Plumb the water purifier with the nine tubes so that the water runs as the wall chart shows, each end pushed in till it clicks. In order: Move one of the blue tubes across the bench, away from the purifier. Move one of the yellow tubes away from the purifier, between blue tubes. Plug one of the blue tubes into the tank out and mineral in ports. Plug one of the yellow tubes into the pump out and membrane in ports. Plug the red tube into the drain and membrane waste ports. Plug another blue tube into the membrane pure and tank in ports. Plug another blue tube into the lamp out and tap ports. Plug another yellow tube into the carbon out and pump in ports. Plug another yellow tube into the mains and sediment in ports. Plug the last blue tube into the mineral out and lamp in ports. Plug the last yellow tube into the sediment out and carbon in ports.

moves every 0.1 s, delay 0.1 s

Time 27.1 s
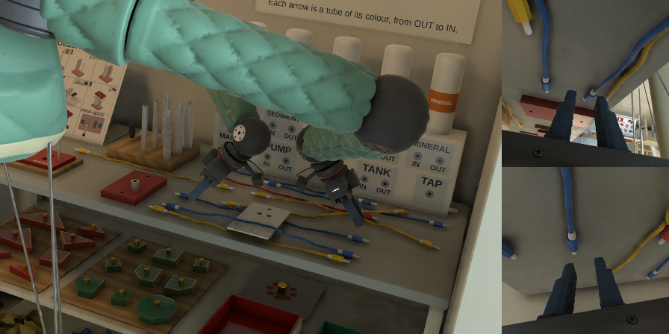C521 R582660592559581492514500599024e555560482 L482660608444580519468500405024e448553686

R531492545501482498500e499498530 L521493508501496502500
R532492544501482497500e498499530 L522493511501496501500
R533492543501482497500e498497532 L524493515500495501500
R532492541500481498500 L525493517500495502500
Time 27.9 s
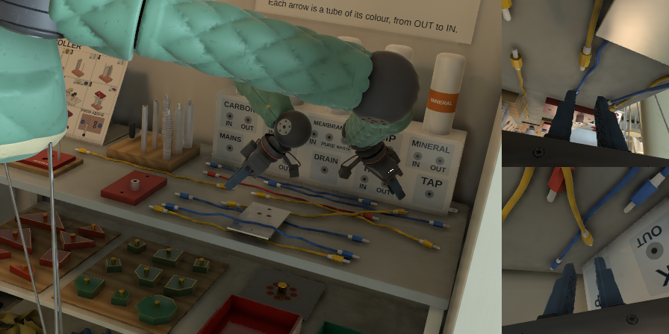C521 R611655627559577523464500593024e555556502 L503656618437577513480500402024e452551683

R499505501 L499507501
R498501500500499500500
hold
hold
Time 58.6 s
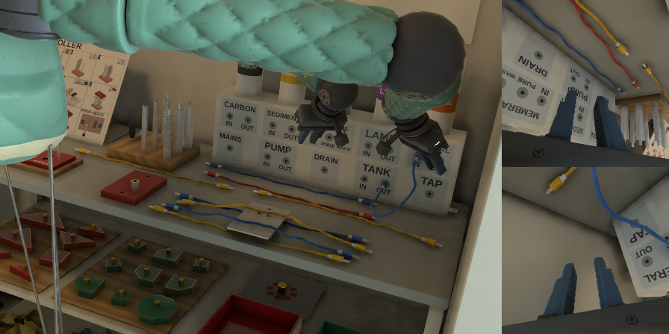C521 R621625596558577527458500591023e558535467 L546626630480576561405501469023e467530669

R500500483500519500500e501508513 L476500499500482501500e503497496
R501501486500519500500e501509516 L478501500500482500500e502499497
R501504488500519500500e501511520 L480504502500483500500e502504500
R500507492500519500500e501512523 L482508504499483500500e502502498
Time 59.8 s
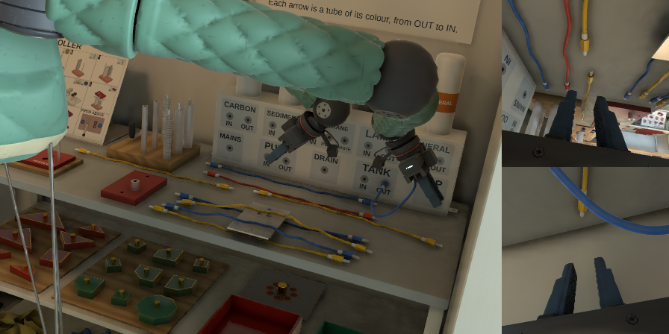C521 R623644589559577474540500591023e558549488 L526645637442576529456500410023e461539676

R498529506500517500500 L493530510500485500500
R498524504499511500500 L495524507500489500500
R499516501500505500500 L497517503
R498508499 L498508500500499499500
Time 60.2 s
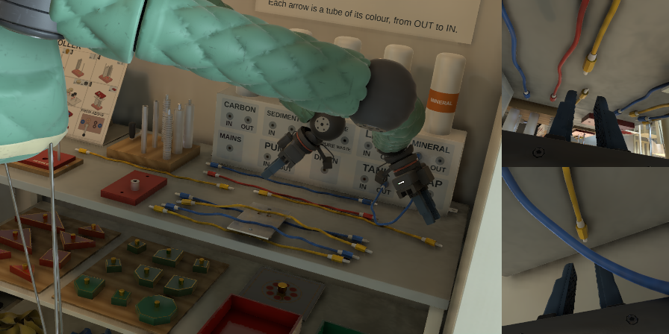C521 R623656591552576462558500581023e555559501 L525657641438576517473500404023e458549677

L498502499
R498498500
hold
hold
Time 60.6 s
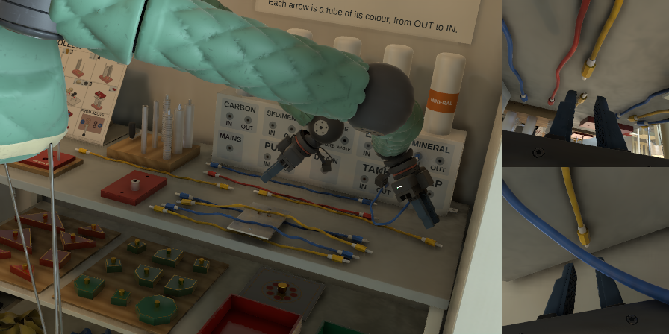C521 R623658590552577463559500581023e554561502 L524658640438577517474500404023e458551677

hold
R499498501
R499498501
hold
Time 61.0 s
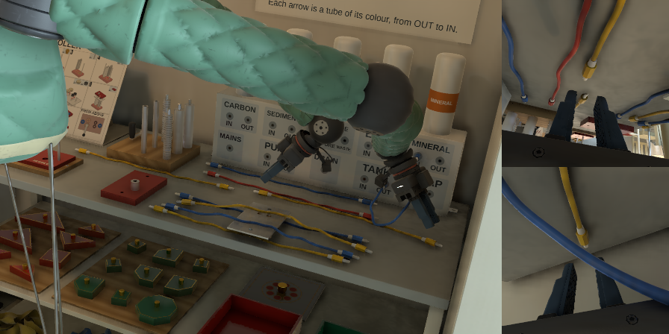C521 R623658591552577462559500581023e554561502 L524658641438577517474500404023e458551677

hold
R499505501 L500505500500501500500
R500512502499501500497e492513522 L501512501500502500500
R500519502499502500500e490518525 L501519501500503500500
R501521502e490518525 L500522502
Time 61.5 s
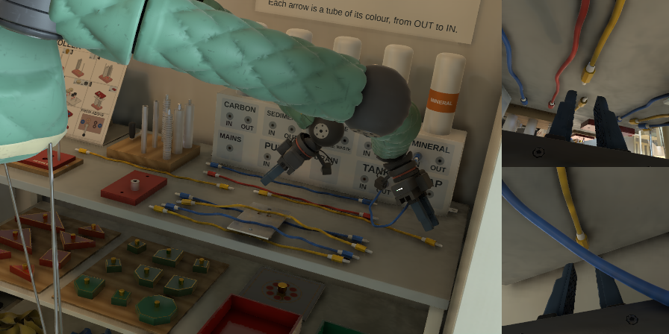C521 R623661591552577462559500581023e554563504 L525661641438577518472500404023e459553676

R499518501e491518520 L499518500500501500500
R499510500500500499500e492514516 L499511500
R498503499 L498504499
hold
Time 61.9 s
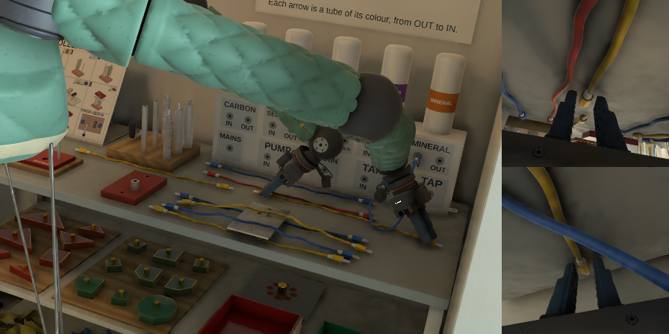C521 R624669592551576461560500580020e552567508 L526669641438576519470500404023e460558673

R498498500
R498498501500500500480 L499499501500500500477
L499499501
R499499500
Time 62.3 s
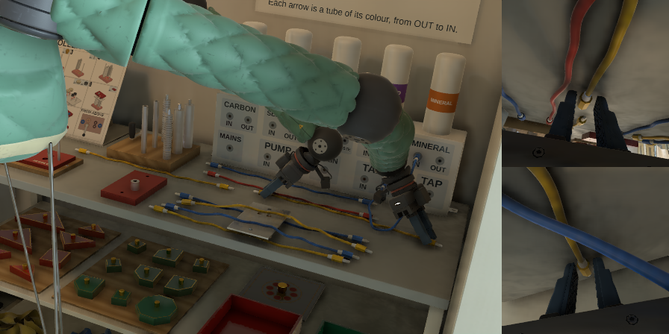C521 R624669591551576461560500580020e552567508 L525669641439576519470500405023e460558672

hold
hold
hold
R499493500 L499492500
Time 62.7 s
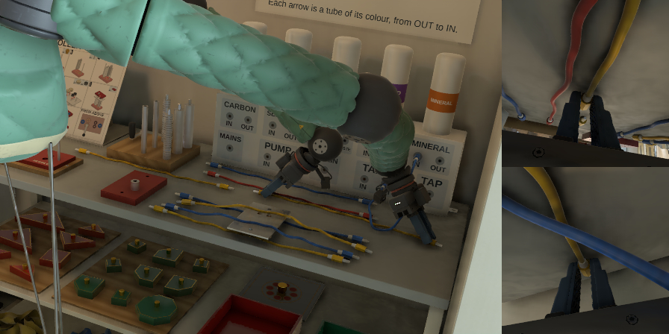C521 R624669592551576461560500580013e552567508 L525669641438576519470500405013e460558672

R498487498 L498485499
R494482489 L495480493
R490481478 L493479487
R487483468e506492476 L494484487
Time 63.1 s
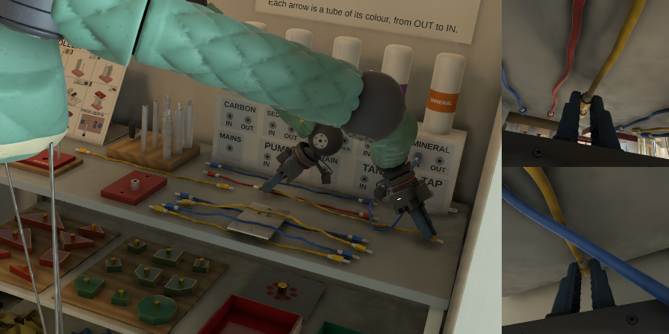C521 R623665590551576461560500580013e553565504 L525665640439577519470500405013e459555674

R485485462 L495490490
R486481463 L494489489
R487475468 L494483487
R491465479e503485481 L494476490
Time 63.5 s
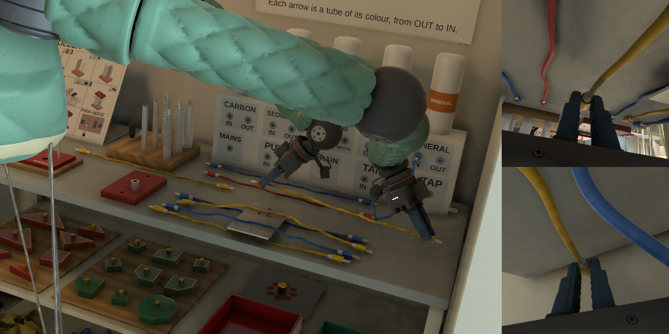C521 R617658575552576462560499580013e556559486 L523659634439577519470500405013e459552675

R494458488e503482488 L495470495
R495454499499498500500e503481495 L496463501499503500500
R495455505499494500500e503482499 L495459504499506500500
R493461513499489500500e502484501 L495459510500511501500
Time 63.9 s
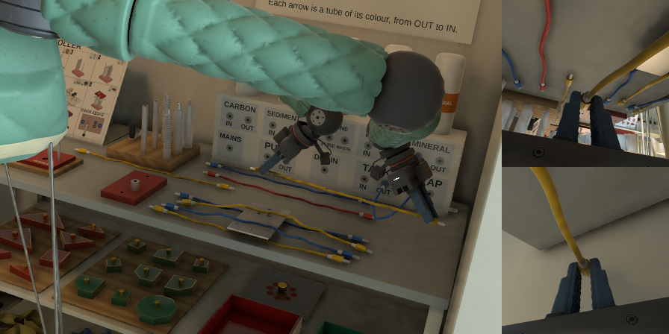C521 R614643569552577462559500581013e557550476 L521647632439577520469500405013e458544678

R490472518500484500500e501490502 L495466515501516501500
R489480522500481500500e501493504 L496475516500517500500
R488486523500481500500e501496506 L497483515500515500500
R487488526500481500500e501496508 L497485516500516500500
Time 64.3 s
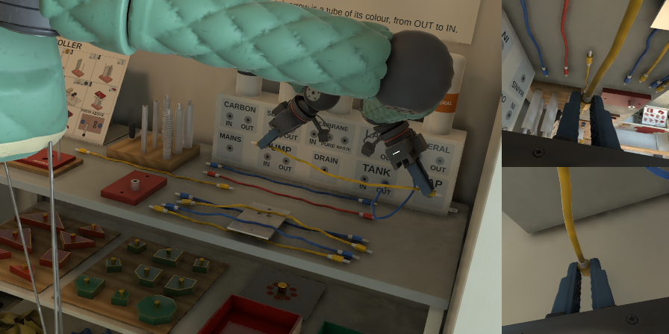C521 R611630576559577474540500591013e558542473 L520633637445577532450500413013e456532682

R486489525500481500500e501496509 L497485516500516500500
R485491526500481500500e501496509 L498487516500517500500
R484491526500481500500 L499489514500517500500e502488498
R483493526500481500500 L501490513500517500500e500488499
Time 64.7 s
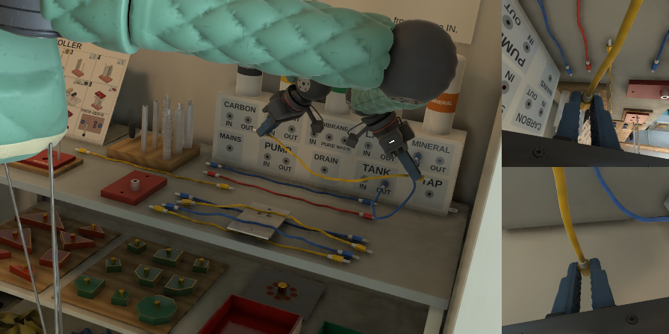C521 R606626587564576491513500599013e558539473 L520628644454577544431500428013e453526684

R482494526500481500500 L502492512500517500500
R480497527500481500500 L501495512500517500500
R480494529501481500500e500500512 L503495512500517499500
R479498529500481500500e500501514 L503499511500516499500
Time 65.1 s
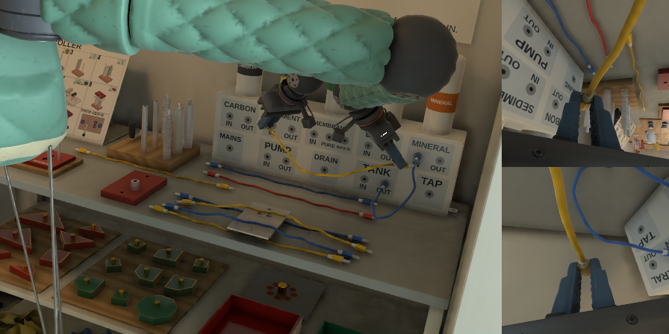C521 R599624599564576509484501599013e559538475 L521625649466577555414499448013e451519686

R478498529500481500500e501500515 L505501509500516499500
R476501530500481500500e501501516 L505506509500517500500
R476497531501481500500e500502516 L506507508500518500500
R476496530500481500500e500499517 L508509507500517499500
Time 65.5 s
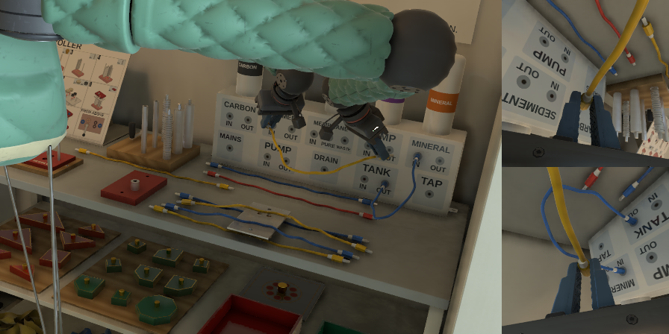C521 R590625612559576527457501590013e559536479 L523626653481577561404500471013e449517687

R474499529500481500500e500501519 L507516506500517499500
R473498531500481500500e500501520 L508520505500517500500
R473496532500482501500e499500523 L510520505500517500500
R472497532500482501500e499499525 L510525504499516500500e497531505
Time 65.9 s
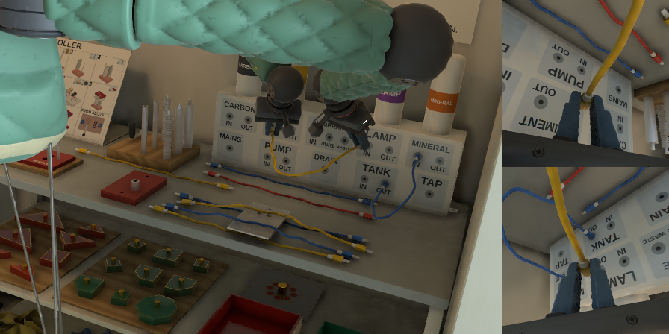C521 R580624625549576542434501575013e559535484 L528633656498577564400500496013e449516687

R470497533500481500500e499498528 L510529504499517499500e494541508
R469498533500481500500e498499529 L508532505500516499500
R471494533500481500500e498494530 L510526505500516499500
R476502531500484500500e497498534 L510530505500515500500e499528500
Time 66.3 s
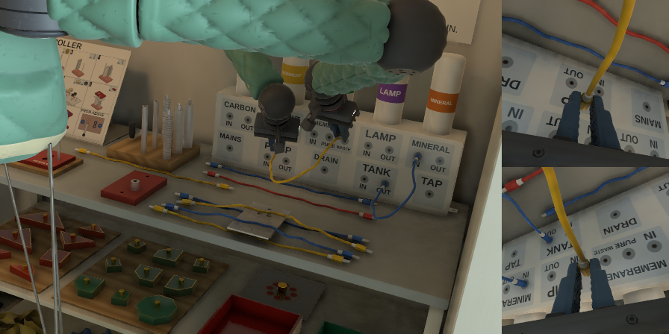C521 R569623639535577554416501554013e559533493 L533645658513577563402500520013e448526689

R483508528500488500500e496503533 L510531510500512500500e491540506
R493506522501493500500 L509520512500507499500e493530504
R499509513 L503516510
R500504506 L501504506
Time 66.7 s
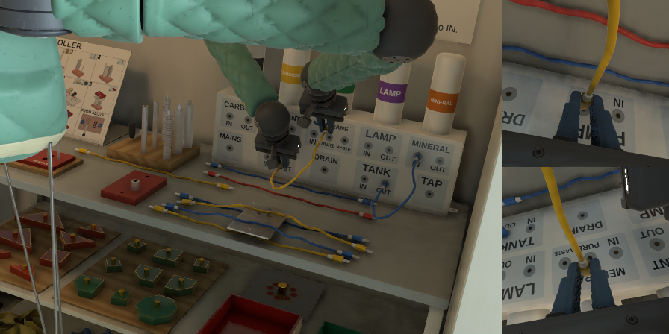C521 R562626652525577559407501538013e558532503 L537657661523577559407500537013e445537691

R499500500 L499500501
hold
hold
hold
